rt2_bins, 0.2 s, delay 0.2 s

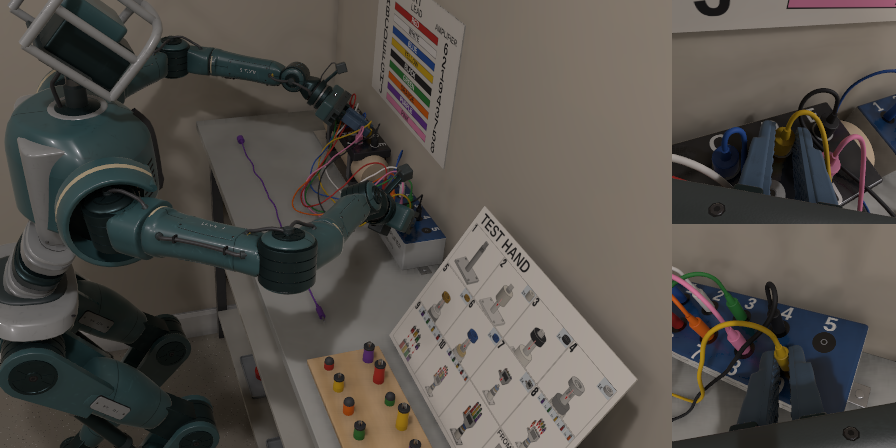R 625 -166 92, 70 39 -60, 48 -88 0, 10. L 685 178 123, 69 -53 -50, -60 -80 1, 16. Base. Camera -38 -1301 951, 34 76 -56, 93 -38 5

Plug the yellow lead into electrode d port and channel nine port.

0 128 128 128 128 128 128 196 128 128 128 128 128 128 183 128 128 128
